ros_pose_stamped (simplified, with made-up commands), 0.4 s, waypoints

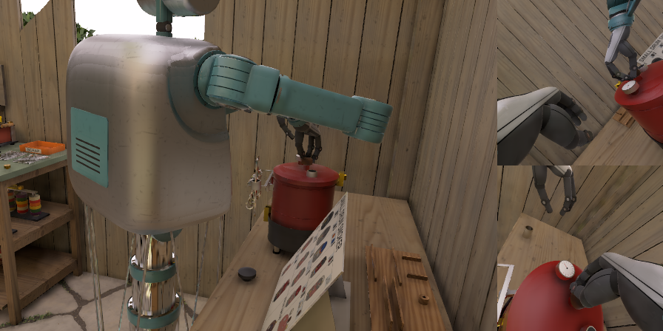R 450 -140 1098, 2 1 -100, 99 -12 2, 0, tips 25 49 119, 20 56 123, 5 64 125. L 593 12 1133, 13 -49 -87, -22 84 -50, 21, tips 15 -29 125, 21 -64 125, 4 -65 125. Base. Camera -530 -832 1401, 70 66 -27, 70 -71 6
right_pose: {position: {x: 0.4496, y: -0.1395, z: 1.0976}, orientation: {x: 0.750, y: 0.662, z: 0.009, w: 0.004}}
right_gripper: {position: 0.0000}
right_thumb: {thumb_x: 0.0249, thumb_y: 0.0492, thumb_z: 0.1187}
right_index: {index_x: 0.0201, index_y: 0.0562, index_z: 0.1233}
right_middle: {middle_x: 0.0045, middle_y: 0.0638, middle_z: 0.1255}
left_pose: {position: {x: 0.5935, y: 0.0121, z: 1.1333}, orientation: {x: -0.125, y: 0.958, z: -0.258, w: 0.032}}
left_gripper: {position: 0.0209}
left_thumb: {thumb_x: 0.0148, thumb_y: -0.0288, thumb_z: 0.1246}
left_index: {index_x: 0.0209, index_y: -0.0644, index_z: 0.1254}
left_middle: {middle_x: 0.0040, middle_y: -0.0650, middle_z: 0.1253}
base: {forward: 0.0000, left: 0.0000, turn_left: 0.000}

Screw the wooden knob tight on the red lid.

right_pose: {position: {x: 0.4448, y: -0.1460, z: 1.0939}, orientation: {x: 0.753, y: 0.658, z: 0.001, w: 0.003}}
right_gripper: {position: 0.0171}
right_thumb: {thumb_x: 0.0149, thumb_y: 0.0260, thumb_z: 0.1240}
right_index: {index_x: 0.0212, index_y: 0.0684, index_z: 0.1250}
right_middle: {middle_x: 0.0037, middle_y: 0.0701, middle_z: 0.1248}
left_pose: {position: {x: 0.5928, y: 0.0105, z: 1.1337}, orientation: {x: -0.125, y: 0.958, z: -0.257, w: 0.033}}
left_gripper: {position: 0.0212}
left_thumb: {thumb_x: 0.0149, thumb_y: -0.0284, thumb_z: 0.1247}
base: {forward: 0.0001, left: 0.0000, turn_left: 0.000}
